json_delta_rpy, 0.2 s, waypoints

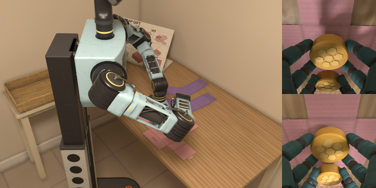R 355 68 54, -10 14 -98, -82 -57 0, 45, tips 19 -29 131, 19 32 131, -19 28 131, -19 -25 130. L 309 134 54, 9 -14 -99, 82 58 -1, 45, tips 19 30 131, 19 -30 131, -19 -28 130, -19 27 131. Base. Camera 140 -907 1032, 4 79 -61, 100 -4 3

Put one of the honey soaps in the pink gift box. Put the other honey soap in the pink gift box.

{"right": {"position": {"x": -5.3, "y": 1.6, "z": -12.6}, "grip": 0.27, "thumb": {"thumb_x": -0.2, "thumb_y": 9.9, "thumb_z": -1.9}, "index": {"index_x": 0.0, "index_y": -14.5, "index_z": -2.9}, "middle": {"middle_x": 0.0, "middle_y": -11.5, "middle_z": -2.5}, "ring": {"ring_x": 0.0, "ring_y": 8.7, "ring_z": -2.2}}, "left": {"position": {"x": -0.9, "y": -5.7, "z": -12.5}, "grip": 0.27, "thumb": {"thumb_x": -0.1, "thumb_y": -7.5, "thumb_z": -1.3}, "index": {"index_x": 0.0, "index_y": 12.5, "index_z": -2.5}, "middle": {"middle_x": 0.0, "middle_y": 8.6, "middle_z": -2.1}, "ring": {"ring_x": 0.0, "ring_y": -9.4, "ring_z": -2.4}}, "base": {"forward": 0.0, "left": -0.1, "turn_left": 0.0}}
